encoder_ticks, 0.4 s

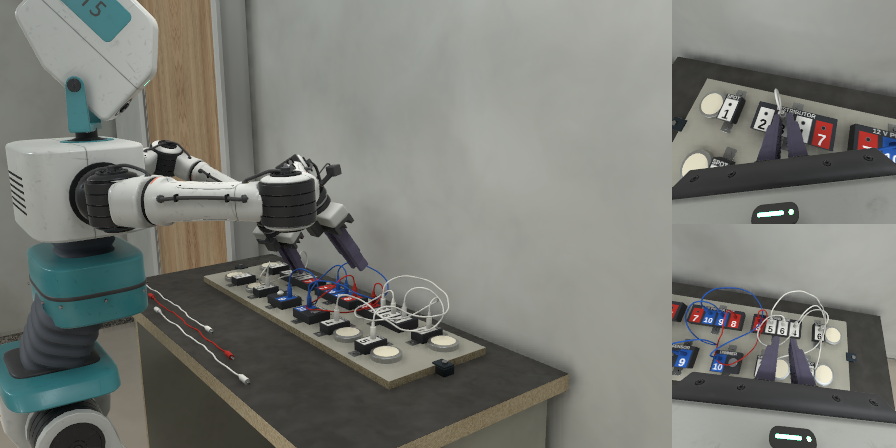R joints 92 55 -90 116 59 -75 65, 554 -234 180, 58 -1 -82, 0 -100 2, 18. L joints 92 23 -114 83 56 -67 97, 644 179 60, 54 23 -81, 39 -92 -1, 10. Torso joints 357. Base. Camera -234 -1322 554, 55 81 -21, 82 -56 -3
3094,2676,1020,3373,2725,1193,2791,18,3096,2308,750,2990,2684,1286,3149,10,357,0,0,2048

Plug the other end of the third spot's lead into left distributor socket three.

3094,2675,1020,3372,2725,1193,2790,18,3094,2308,751,2987,2689,1288,3145,25,356,0,0,2048
